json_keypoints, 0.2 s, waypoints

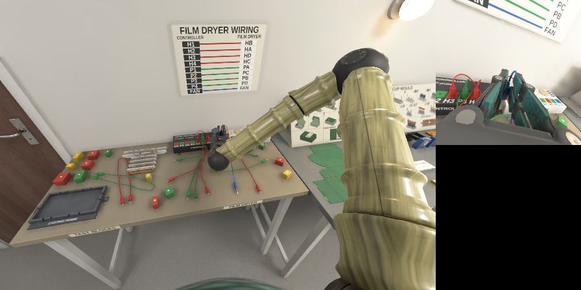R 794 -242 154, 93 -34 -9, -35 -94 0, 13. Base. Head -17 38. Camera 133 -25 611, 75 -23 -61, -29 -96 0
{"arm": {"points": [681.9, -200.9, 165.2, 799.7, -226.9, 154.3, 788.3, -257.6, 154.1]}, "base": [0.0, 0.0, 0.000], "head": [-0.294, 0.662]}

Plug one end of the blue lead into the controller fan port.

{"arm": {"points": [746.7, -210.4, 138.5, 862.5, -242.1, 129.2, 855.7, -260.9, 129.2]}}
